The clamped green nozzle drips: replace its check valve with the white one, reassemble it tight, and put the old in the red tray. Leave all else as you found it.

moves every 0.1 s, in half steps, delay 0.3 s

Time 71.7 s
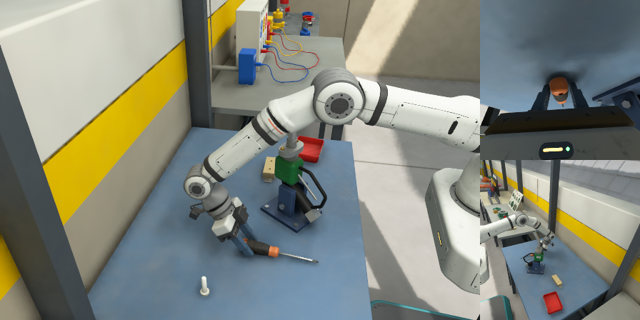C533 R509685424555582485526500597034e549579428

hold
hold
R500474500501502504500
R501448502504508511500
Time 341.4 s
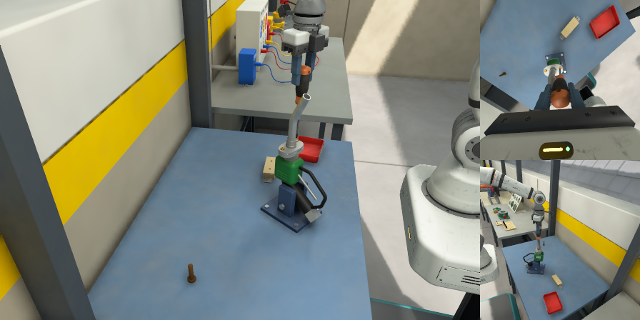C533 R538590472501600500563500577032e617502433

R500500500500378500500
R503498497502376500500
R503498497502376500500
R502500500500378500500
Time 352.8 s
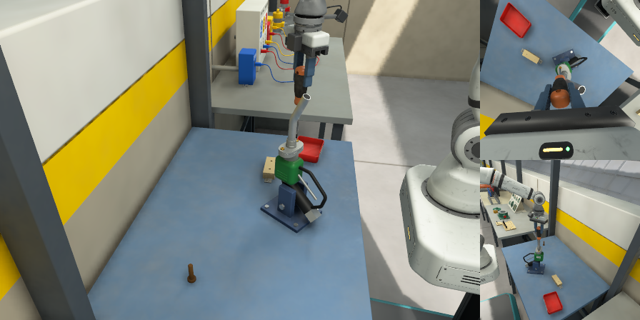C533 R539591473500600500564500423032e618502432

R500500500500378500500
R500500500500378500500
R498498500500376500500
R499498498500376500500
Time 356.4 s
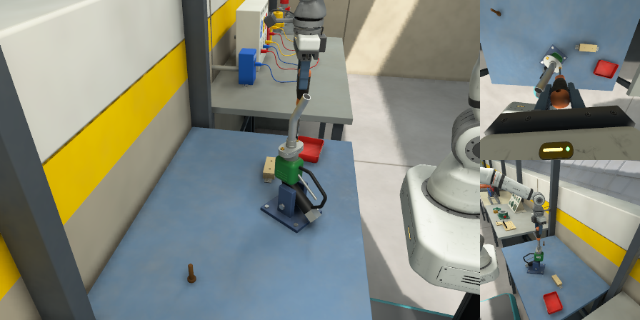C533 R539592472500600501524499597032e617502432

R500508502500626502500
R500508502500624502500
R500508502500624502500
R500508498501626502500
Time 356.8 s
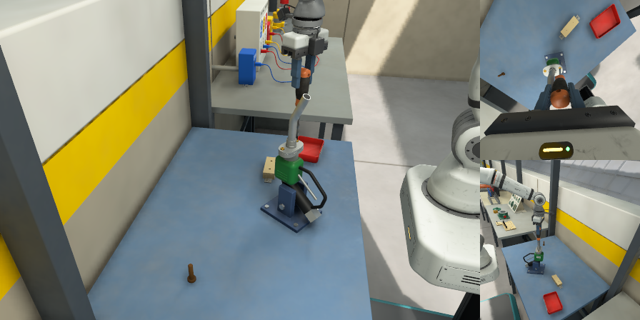C533 R539592472501600500590499543032e617503433

R502508499501626502500
R501508502500626502500
R500508500500626502500
R498506500500626500500
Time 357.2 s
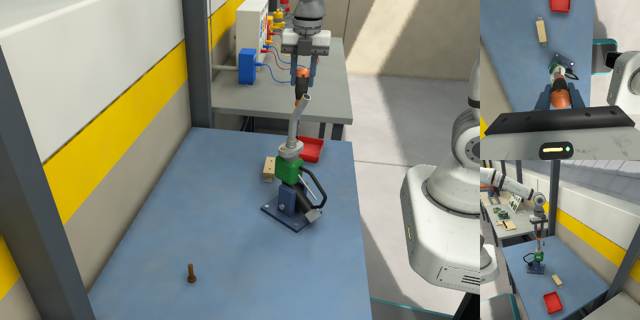C533 R539592472501600500591500458032e617502433

R500506498500624500500
R499506498500616500500
R498506500500576500500
hold
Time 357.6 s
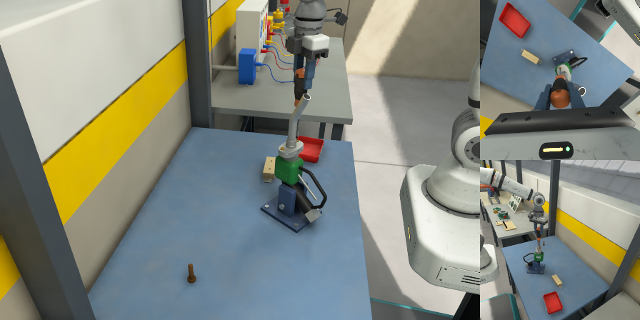C533 R539592472500600500525500403032e617502433

R500506500
R502506500500502502500
hold
R500504500
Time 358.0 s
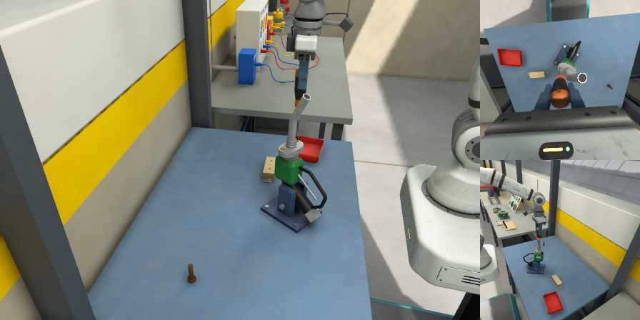C533 R539592472501600500481500402032e617502433

R500496500
R500490500500492500500
R500488500500452500500
R500494502500408500500
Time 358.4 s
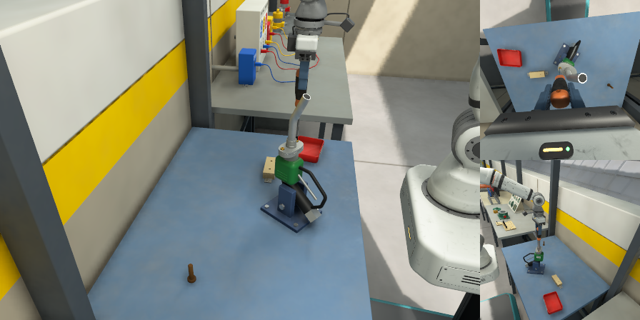C533 R540592472500600500481500402032e618502432

R499498504500382500500
R500500502500378500500
R500498502500378500500
R498500501500378500500
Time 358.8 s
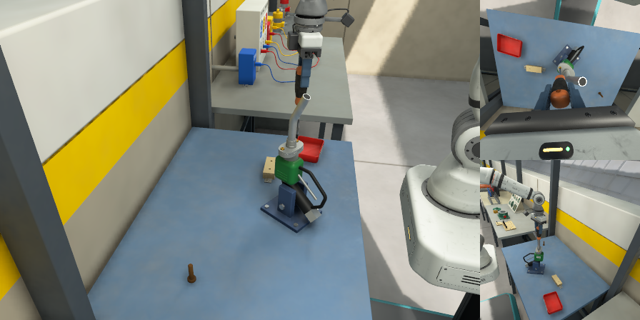C533 R539591473500600500524500403032e618502432

R498500501500376500500
R501500496502376500500
R501498496502378500500
R496498499500378498500
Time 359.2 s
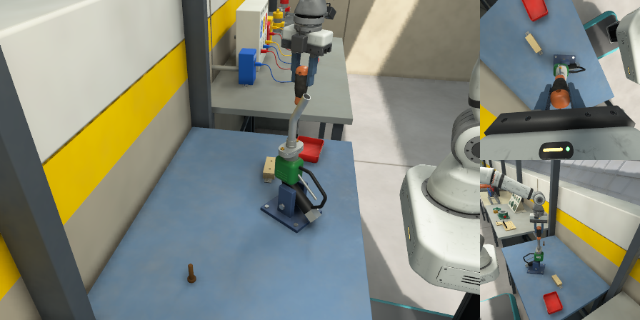C533 R539591473500600500590500457032e617502433

R496500501500378498500
R500500500500376500500
R503498497500376500500
R500498498500378500500
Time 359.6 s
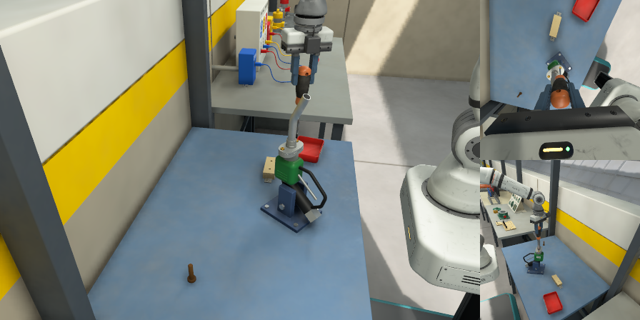C533 R539591473500600500591500542032e617502433

R496500499500378498500
R496500499500378498500
R502500499500378500500
R502500499500376500500
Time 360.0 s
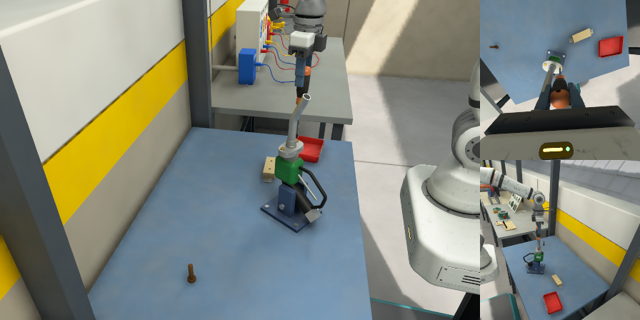C533 R539591472500600500526500597032e617502433

R502498499500376500500
R500498500500378500500
R502500500500378500500
R502500500500378500500
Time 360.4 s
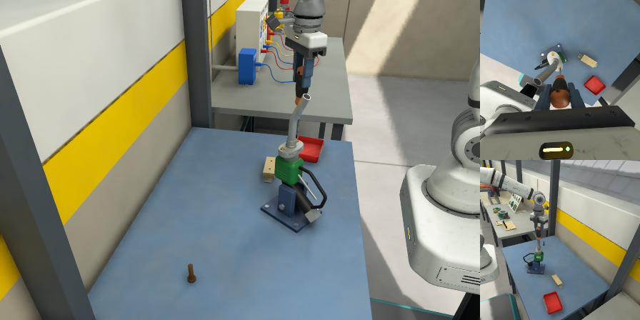C533 R539591472500600500441500581032e617502432

R502498500500376500500
R502498500500376500500
R502502500500378500500
R502502500500386500500
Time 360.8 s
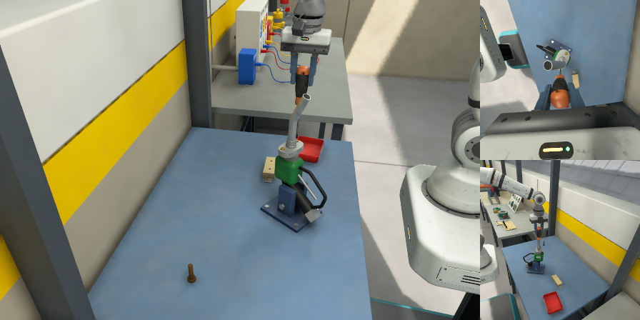C533 R539591472500600500400500507032e617502432

R500502500500426500500
R500500500500470500500
hold
hold
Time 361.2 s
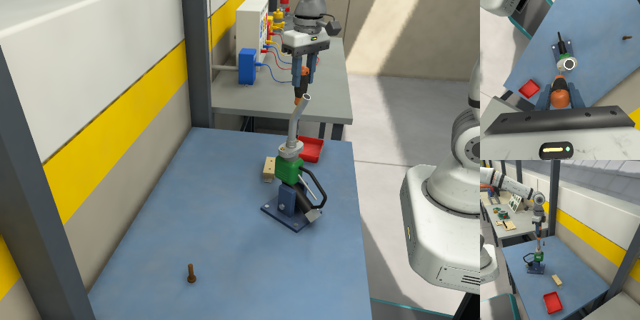C533 R539591472501600500428500431032e618502432

R500500500
R500504500
R500510500500502500500
R500512500500516500500
R502510500500532502500
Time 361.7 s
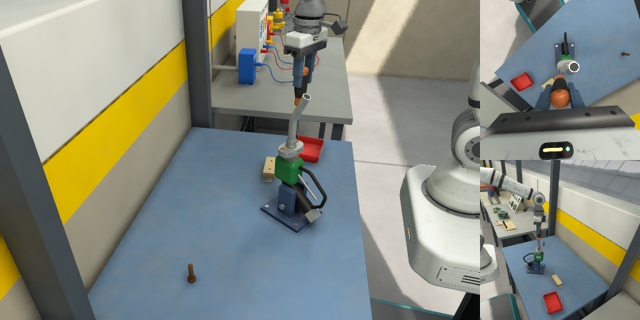C533 R539591472501600500431500427032e617502432

R500510498500554502500
R499510498500570500500
R497508497500576500500
R497508497500578500500
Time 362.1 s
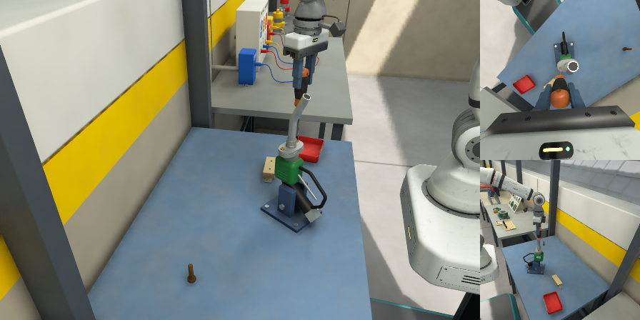C533 R540592472500600500421500439032e618502432

R500508502498578501500
R498508501498578501500
R499508498500580502500
R496506499500580500500
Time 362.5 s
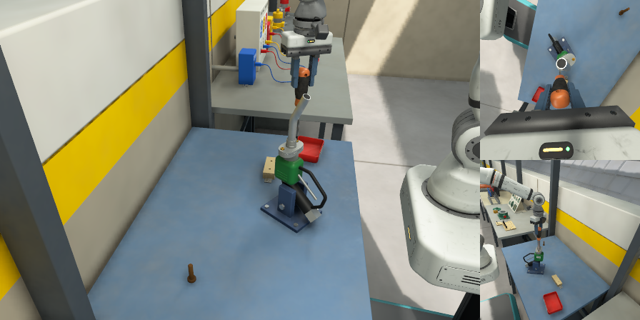C533 R539592472501600501401501488032e617502432

R498506500500578502500
R497508503498578501500
R498508500500580502500
R498508500500580502500
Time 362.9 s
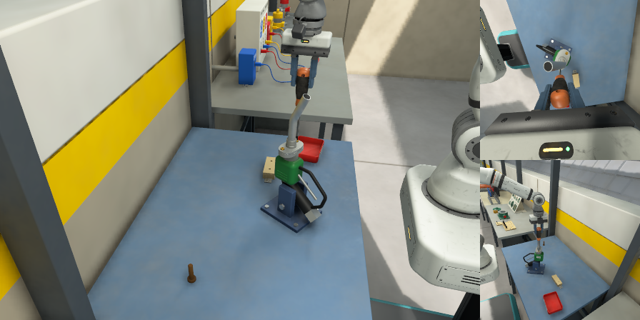C533 R539592472501600500409501542032e617503433

R498506500500578502500
R500504500500578502500
R498506500500580502500
R498506500500580502500
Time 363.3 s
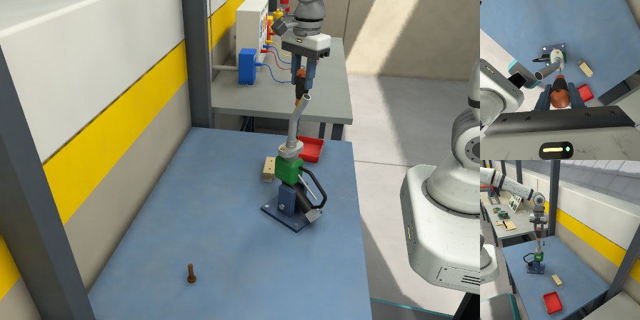C533 R539592472500600500446500584032e617503433

R498506500500580502500
R498506500500576502500
R498506500500560502500
R500500500500474500500
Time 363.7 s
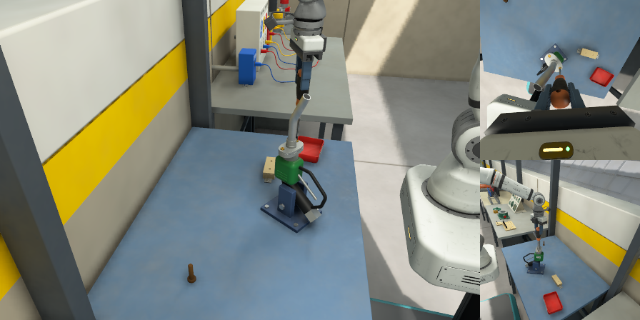C533 R539592472500600501498499600032e617502433

hold
hold
hold
hold
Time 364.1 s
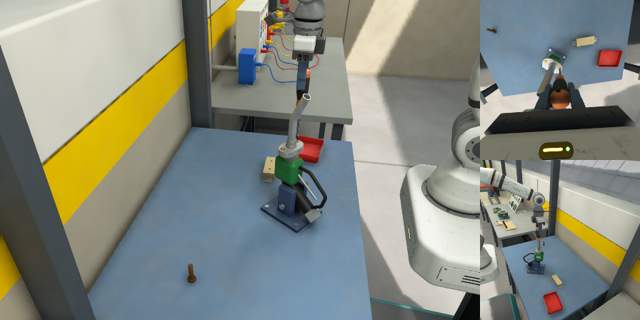C533 R539592472500600501508499600033e617503432

R500500500500504500500
R500500500500510500500
hold
hold
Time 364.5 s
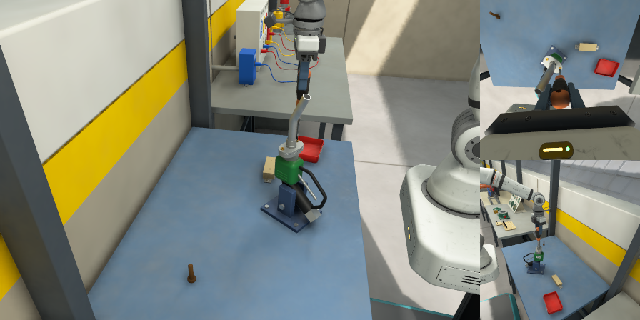C533 R539592472500600501507499600032e617502432

hold
R501490504498500500504
R502478509
R511466523
